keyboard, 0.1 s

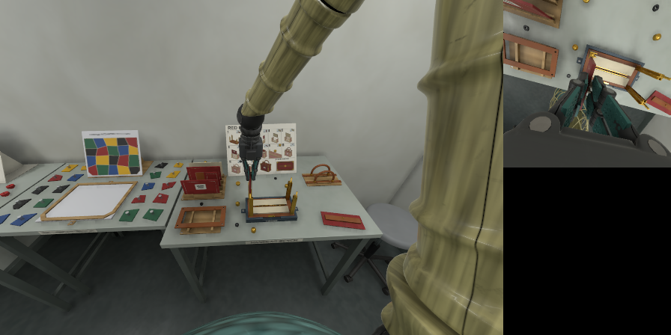R -4 412 519, -1 100 0, 100 1 5, 10. Base. Camera 649, 0 59 80, 100 0 0

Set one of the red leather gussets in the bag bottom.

> f18 x10
